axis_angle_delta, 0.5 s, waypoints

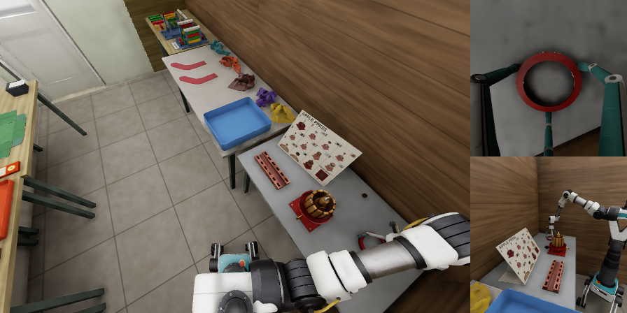R 156 -758 13, 0 0 -100, -63 -78 0, 138, tips 0 -73 199, 65 37 200, -67 39 200. Base. Camera 115 -15 1047, 52 -1 -85, -3 -100 -1

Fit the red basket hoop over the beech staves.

position: 0.0 0.0 2.1; gripper: 11.7; thumb: 0.0 2.2 0.0; index: -2.5 -1.4 0.1; middle: 2.8 -1.7 0.1
base: 0.0 0.0 0.0
